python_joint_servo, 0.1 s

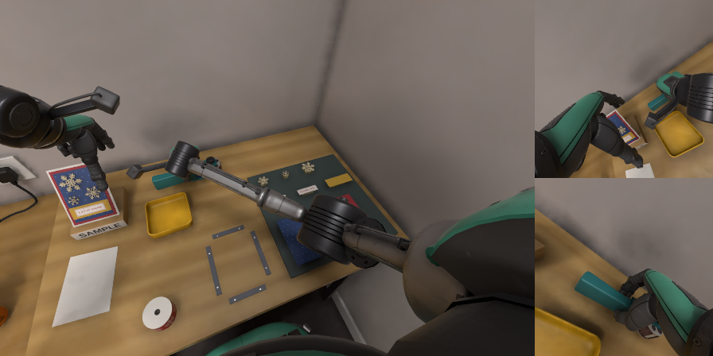R joints 44 2 -48 66 -3 -61 49, 621 17 31, 15 0 -99, 99 1 15, 24, tips 15 27 124, 23 66 125, 7 66 125, -10 43 56, -22 41 51. L joints 40 24 -26 115 21 -101 33, 516 145 223, 0 0 -100, -100 0 0, 96, tips 15 12 123, 24 -105 124, 6 -106 125, -10 -40 66, -21 -39 60. Torso joints 287. Base. Camera 110 -30 557, 59 -26 -76, -37 -93 3
right.servo_j([0.769, 0.032, -0.836, 1.159, -0.060, -1.060, 0.863])
right.gripper.move(0.024)
right.move_thumb(0.015, 0.027, 0.124)
right.move_index(0.023, 0.066, 0.125)
right.move_middle(0.007, 0.066, 0.125)
right.move_ring(-0.010, 0.043, 0.056)
right.move_little(-0.022, 0.041, 0.051)
left.servo_j([0.692, 0.424, -0.453, 2.012, 0.369, -1.769, 0.579])
left.gripper.move(0.096)
left.move_thumb(0.015, 0.012, 0.123)
left.move_index(0.024, -0.105, 0.124)
left.move_middle(0.006, -0.106, 0.125)
left.move_ring(-0.010, -0.040, 0.066)
left.move_little(-0.021, -0.039, 0.060)
torso.move(0.287)
base.move(0.000, 0.000, 0.000)

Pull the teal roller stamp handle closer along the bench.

right.servo_j([0.768, 0.032, -0.835, 1.160, -0.059, -1.061, 0.862])
right.gripper.move(0.009)
right.move_thumb(0.016, 0.034, 0.122)
right.move_index(0.023, 0.062, 0.124)
right.move_middle(0.006, 0.063, 0.124)
right.move_little(-0.021, 0.041, 0.051)
left.servo_j([0.694, 0.424, -0.453, 2.011, 0.370, -1.771, 0.579])
left.gripper.move(0.093)
left.move_thumb(0.015, 0.007, 0.124)
left.move_index(0.024, -0.097, 0.125)
left.move_middle(0.006, -0.101, 0.125)
